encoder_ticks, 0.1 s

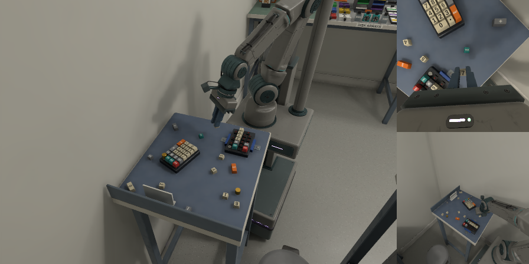R joints 51 -19 35 138 7 41 13, 365 -80 917, 25 -19 -95, -57 -82 1, 14. Torso joints 362. Base. Camera 1063 278 1563, -63 -40 -66, -50 87 -4
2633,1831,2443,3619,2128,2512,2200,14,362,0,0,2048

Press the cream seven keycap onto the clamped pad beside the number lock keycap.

2488,1823,2414,3632,2189,2510,2037,0,362,0,0,2048
